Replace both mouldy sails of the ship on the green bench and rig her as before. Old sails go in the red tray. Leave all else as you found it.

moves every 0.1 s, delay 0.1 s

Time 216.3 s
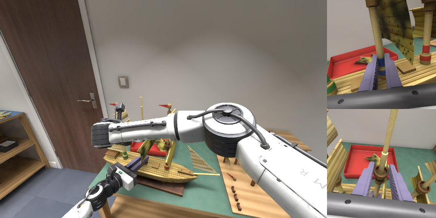C524 R474578378526551582595500470034e527529303 L475618378557509582582500443015e405600255

R500463501
R501463501
R500463501
R500463500
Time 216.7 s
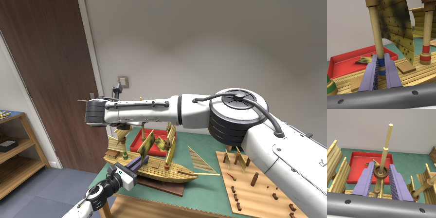C524 R474561378526551582595500470034e528521302 L475618378557509582582500443015e405600255

R500464500
R500464501
R500463501
R500463500
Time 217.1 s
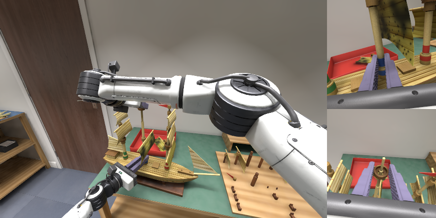C524 R474543378526551582595500470034e527513299 L475618378557509582582500443015e405600255

R500463500e495483490
R501464500e495483489
R507466501
R517471501
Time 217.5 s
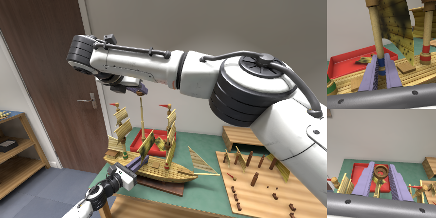C523 R475527379526551582595499470034e526506295 L475618378557508582582500443015e406600255

R532482501500499500500
R544493500500498500500
R550504499500498500500
R550511498500498500500e559498507
